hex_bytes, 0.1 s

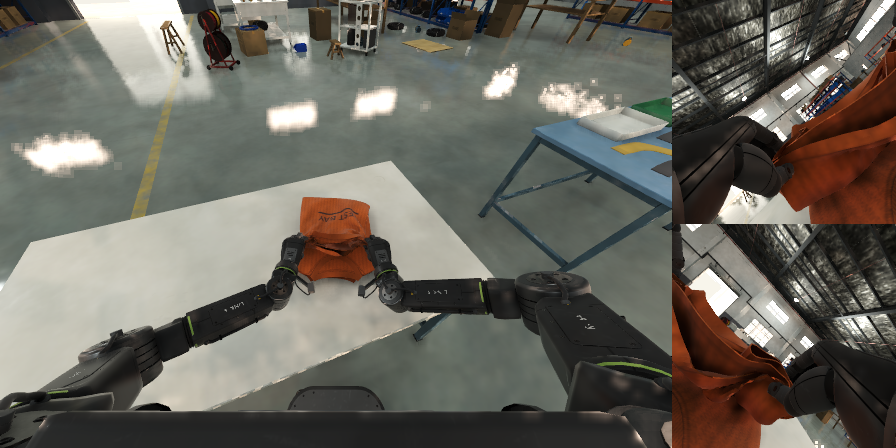R 105 605 413, -13 69 71, -12 -72 68, 0, tips 22 41 101, 16 55 107, 3 47 104, -11 43 103, -23 44 92. L -107 608 421, 11 70 71, -11 72 -69, 0, tips 14 -41 100, 19 -56 107, 4 -53 107, -11 -44 103, -24 -45 92. Base. Head 0 50. Camera 1540, 0 77 64, 100 0 0

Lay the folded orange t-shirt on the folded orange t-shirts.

8057B38097F27FD800FFF80080080080080080080080080080080080080080080080783C7FC8257FC806FFF800800800800800800800800800800800800800800800800800800800800
